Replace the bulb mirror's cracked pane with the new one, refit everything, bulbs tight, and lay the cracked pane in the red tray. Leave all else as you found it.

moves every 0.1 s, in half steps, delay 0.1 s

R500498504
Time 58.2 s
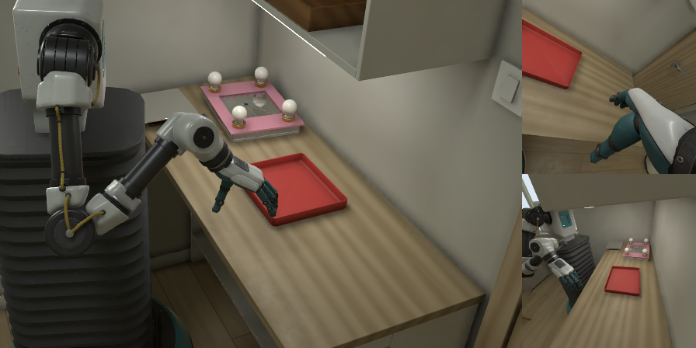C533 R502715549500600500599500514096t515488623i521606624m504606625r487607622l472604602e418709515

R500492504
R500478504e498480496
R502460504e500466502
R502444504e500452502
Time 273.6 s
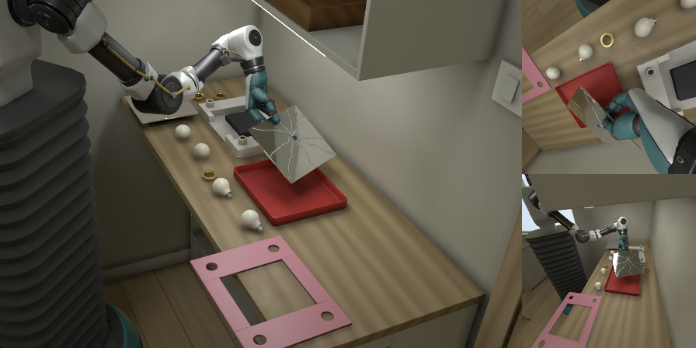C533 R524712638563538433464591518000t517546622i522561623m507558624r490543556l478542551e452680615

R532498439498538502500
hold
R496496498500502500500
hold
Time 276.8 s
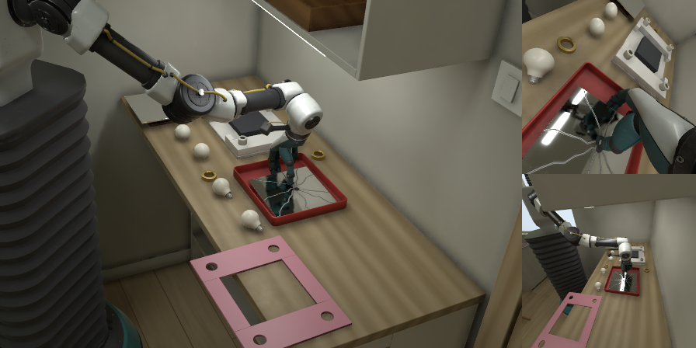C533 R529748630510598480457522588069t515510625i523598624m506591625r490539564l478540558e469671589

R491496513i500502500m500497501
Ri500489502m500494501
Ri500484502m500495501
Ri500487501m500498500
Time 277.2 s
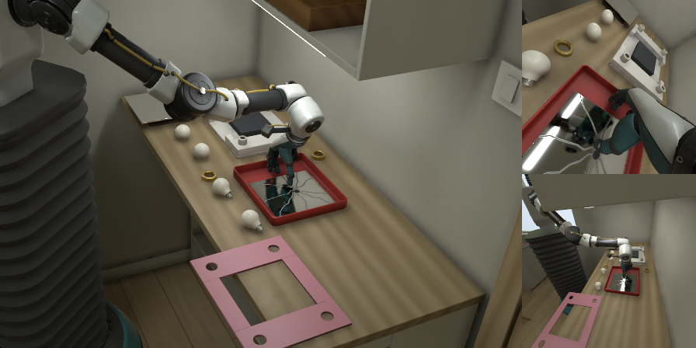C533 R528748633508598482457519588073t515505624i524598624m506589625r490540566l478539559e468671590

hold
hold
hold
R494494499
hold
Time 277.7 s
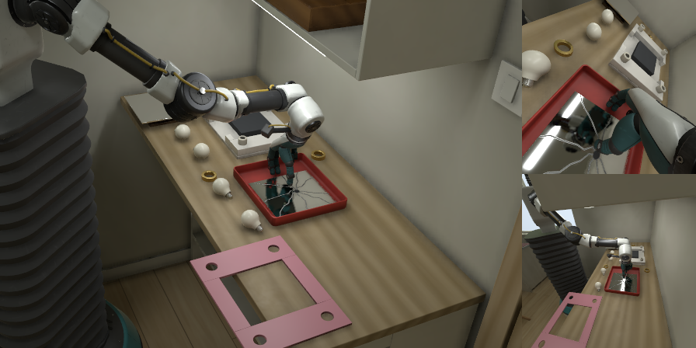C533 R528748632508598482457519588068t515505624i523589625m506588625r490540566l478539559e468671590

hold
hold
R494470503496500498500t500504500i500496500m500496500
R489444509492500495500t500507501i500495501m500497500
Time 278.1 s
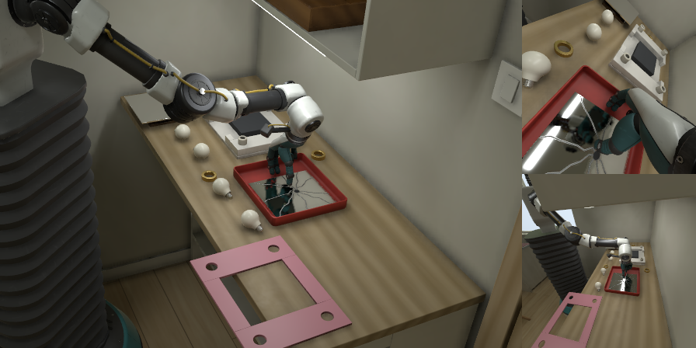C533 R528748632508598482457520588068t515505624i523588625m506588625r490540566l478539559e468671588

R481430514489496493500t500505500i500494500m500496500
R466438519487488493500t500504500i500494500m500495500
R443452529483476490500t500503500i500495500m500495500
R420464537481464488500t500509500i500495500m500494500
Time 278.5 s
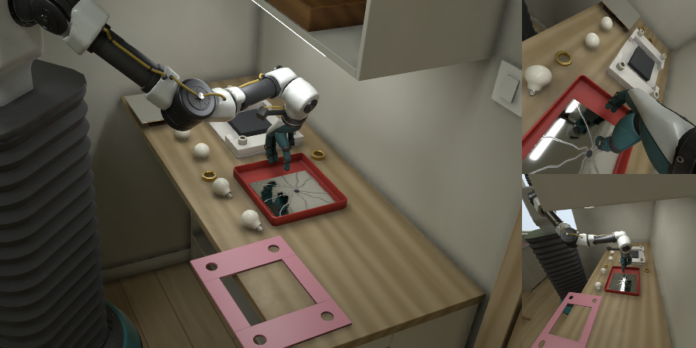C533 R524736635514596475453529584055t515512625i523581625m506582625r490540566l478539559e467673582

R406474544481456488500t500504500i500495500m500495500
R400476545481452486500t500508500i500495500m500494500
R398476545483452484500t500504500i500496500m500495500
R404478540485456485500i500496500m500495500
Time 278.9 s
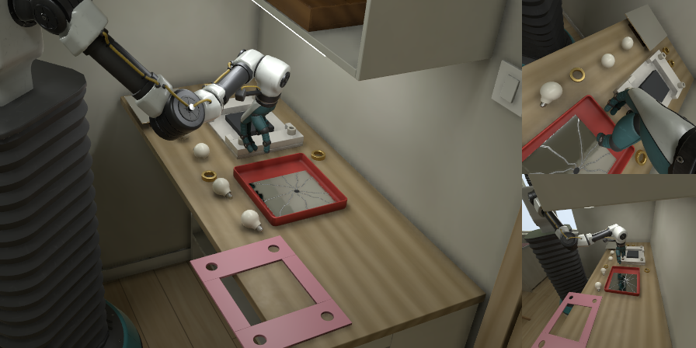C533 R507731643531590470435543563041t515519625i523575625m506575625r490540566l478539559e457682585

R436484524491470489500t500504500i500496500m500495500
R471492511t500506499m500497499
Rt500503500i500498500m500498500
Rt500509498i500496499m500496499r500500499l501500499
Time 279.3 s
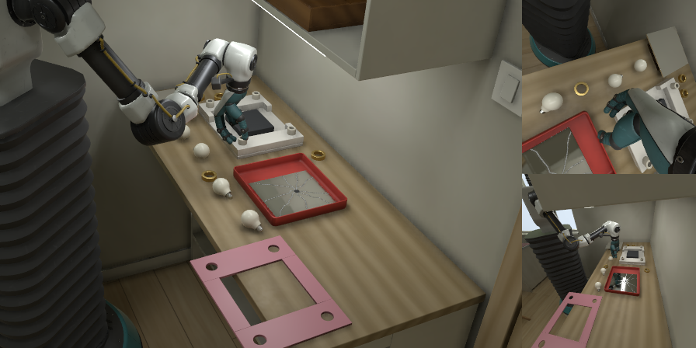C533 R496729647542586472429550548031t516524624i523571625m506570625r490540566l478539559e451687589

Rt499499500i500501500m500501500r500500501l501500500
Ri500500501m500501500
Ri500501501r500500501l500500501
R498498500
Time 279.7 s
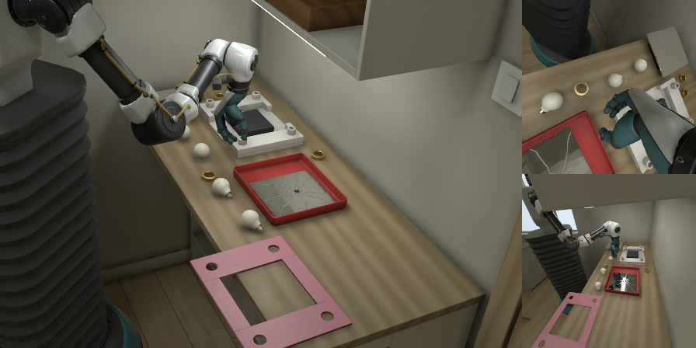C533 R497729647542586472428550549030t515525624i523570626m506570625r490540566l479539559e451687589

R498500500t500499500
hold
hold
hold
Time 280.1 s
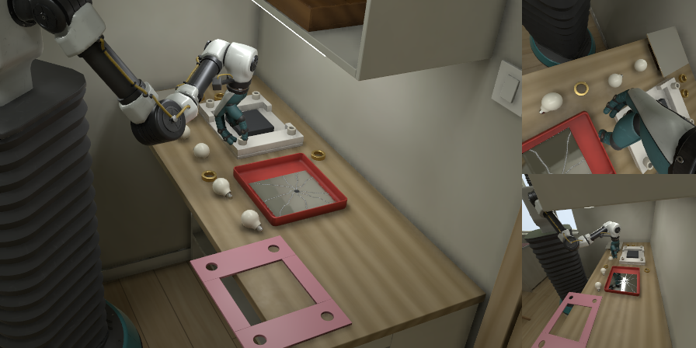C533 R497729647542587472428550549031t515524624i523570626m506570625r490540566l479539560e451687589

B500500501
B498502508
B495507520
B491512536
B487516549
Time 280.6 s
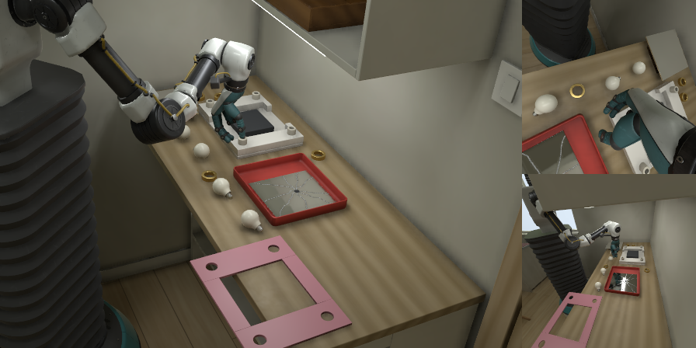C533 R492730654543587474426550545031t515524624i523570626m506570625r490540566l479539560e448687593

B484520562
B482522569
B480524576
B479524578
